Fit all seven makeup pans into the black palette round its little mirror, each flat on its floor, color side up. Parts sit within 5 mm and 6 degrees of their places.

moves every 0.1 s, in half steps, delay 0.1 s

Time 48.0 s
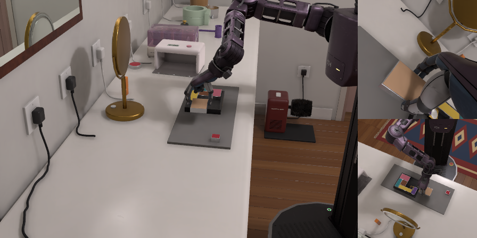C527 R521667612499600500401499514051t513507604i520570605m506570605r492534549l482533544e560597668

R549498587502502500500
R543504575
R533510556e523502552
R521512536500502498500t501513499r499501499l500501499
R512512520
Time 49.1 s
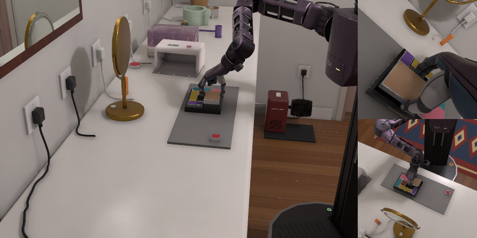C527 R533670633500600500401500516050t513507604i520570605m506570605r491536547l482535543e568598691

R502508498
R502508498
R502510500
R500510502
R500510502
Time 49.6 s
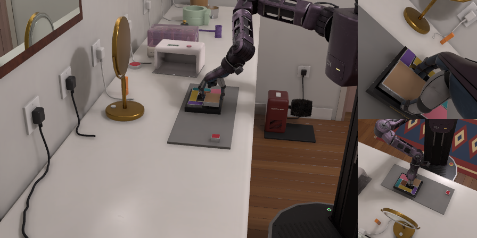C527 R533673634500600501401500516050t513507604i520570605m506570605r491536547l482535543e567599690

R502510500
R504508498
R504506498
R502504498
hold
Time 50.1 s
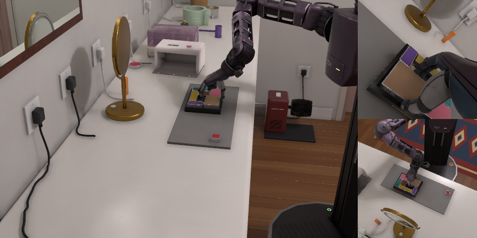C527 R533675634500600501401500516050t513507604i520570605m506570605r491536547l482535543e567601690

hold
Rt500512499i500495500m499494499
R502500498t500505500i500498500m500497500
Rt500499500i500501500m500501500
R502496498t500497500i500503500m500503500
R502482498t500496500i500505500m500505500
R502466496500498500500t500503500i500498500m500499500r500498509l501497507
R502462484500488500500t500509500i500494500m500495499r500498508l501498507e506470504
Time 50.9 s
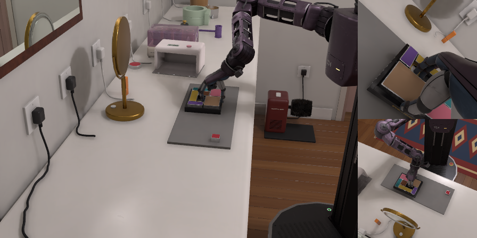C527 R533674634500600501401500516056t513504604i520573605m505573605r491536547l482535543e567600690

R502466468500474500500t500514499i499491500m500492499r500499504l500499503
R501478444500456500500t500505500i500495500m500495500r500500503l500500502
R501492426500442500500t500499500i500499500m500498501
R499498410500436500500t500503500i500497500m500498500r500500502e485494466
R499500404500434500500t500501500i500498500m500498500l500500501e481494450
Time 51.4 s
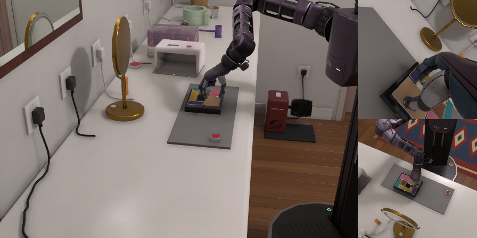C527 R533668623500600501401500487041t513513604i520566605m505567605r491534555l482533549e567596687

R501500400500434500500t500504500e481492446
R501500398498434500500t500499500e481494438
R501498398498434500500
R501500400500434500500
R499500400500436500500e485508426
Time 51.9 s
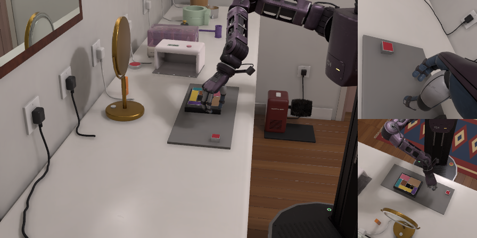C527 R532668598500600501426500433037t513515604i520564605m505565605r491534555l482533550e562593672

R499500400498436500500e487522430
R499506416498440500500e487546442
R499512432498446500500e489562454
R503516458498462500500
R504514476498476502500
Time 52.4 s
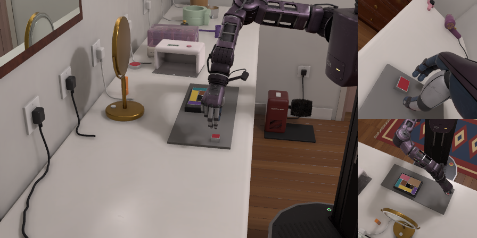C527 R532669575500600500471501404038t513514604i520564605m505565605r491534555l482533550e558601655

R504508490498488502500
hold
hold
R500514500502498500500
R500528500502496500500
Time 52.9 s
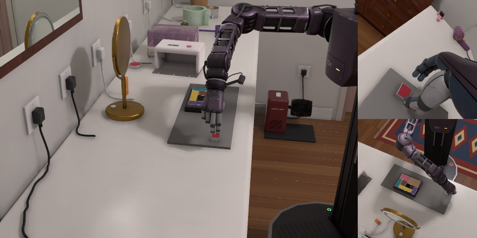C527 R532671572500600499482499402038t513514604i520564605m505565605r491534555l482533550e558606653

R502532500
R502526500m500499500
R504520498t500505500i500498500m500498500r500500499
R504512498t500504500i500496500m500496500r501500500
Rt500504500i500495500m500495500r501500500
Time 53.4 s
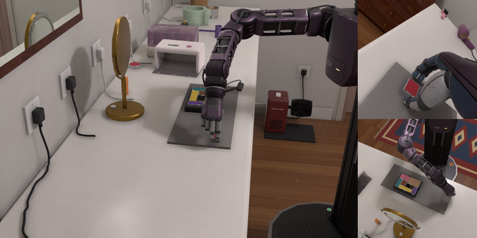C527 R532678572500600500484500401037t513515604i520564605m505564605r491534555l482533550e558611652

Rt500504500i500495500m500495500r500500501
Ri500495500m500495500
Rt500504500i500495500m500495500
Rt500504500i500495500m500495500
Rt500501500i500499500m500499500
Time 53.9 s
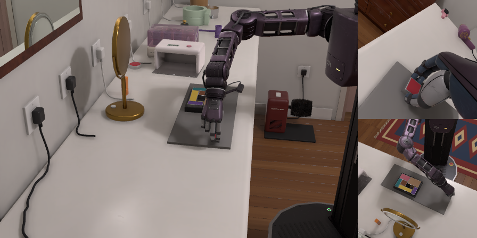C527 R532679572500600500484500401025t513520604i520557605m505557605r492534556l482533550e558612652

Rt500506499i500498499m500498499r500500499l500500499
Rt501511497i499496498m500497498r500500497l501500498
Rt501513497i499495499m500495498
R502496498i499495499l501500498
R502482498i499493499m500494498r500500498l500500498
R502466502r500500498
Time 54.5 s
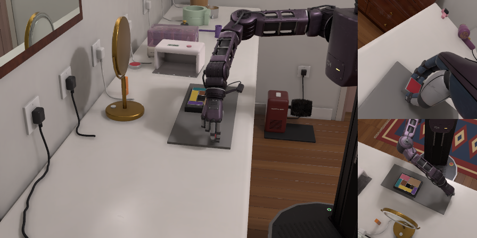C527 R532679572500600500484500401023t513521604i520557605m505557605r492534553l483533548e558612652

R500452520r500500498l500500498
R495448540e503464546
R491460570r500500498l501501498e505472566
R489478596e511484586
R488490616
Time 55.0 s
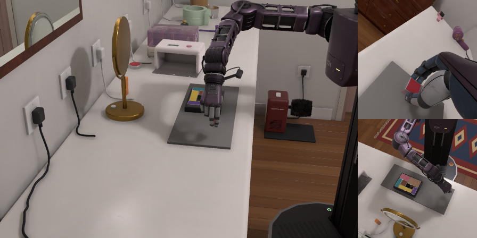C527 R531668580500600500484500401023t513521604i520556606m506557605r492533551l482533545e558605662

R486496626r500501498l500500498
R484498630
R486500630e539510595
R486500630
R486500624r499501499l500501500
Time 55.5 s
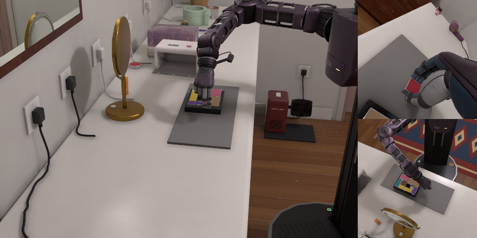C527 R527667613500600499484499401023t513521604i520556606m506556605r492534548l482534543e566607689

R486506608
R491512584
R495512552
R498512528
R500508510
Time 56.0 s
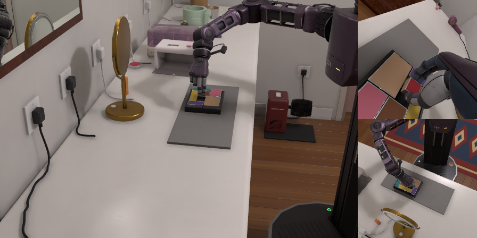C527 R523669639500600499484499401023t513521604i520556606m506556605r491535547l482535543e575611703

hold
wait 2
R502500498
R500502498498500498500e498496498
R500506498498500496500
R500508498
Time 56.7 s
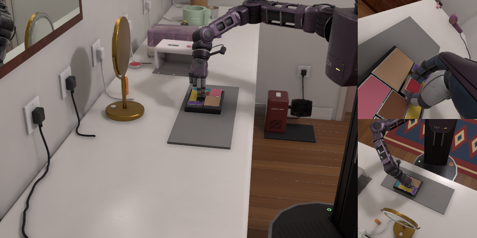C527 R523671640501600499484499401023t513521604i520556606m506556605r491535547l482535543e575611703

R502510500
R502508500
R502506500506502500500
R502504496514502498500
R500504492522500498500
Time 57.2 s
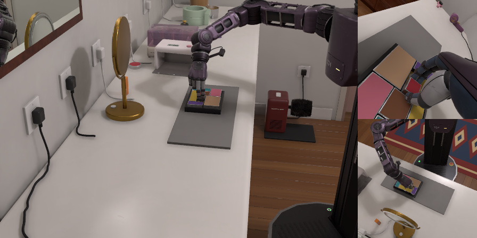C527 R523673641502600500483501401023t513521604i520556606m506556605r491535547l482535543e574612702

R500504492524500496500
R500500494518500496500
R502498496
R502498498
R502500498502500502500
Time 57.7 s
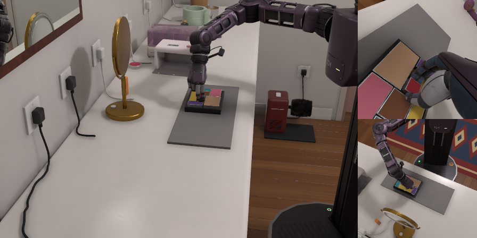C527 R523674640505599516483516403023t513521604i520556606m506556605r491535547l482535543e571609697

hold
R502498498
hold
R502492498
R502484498
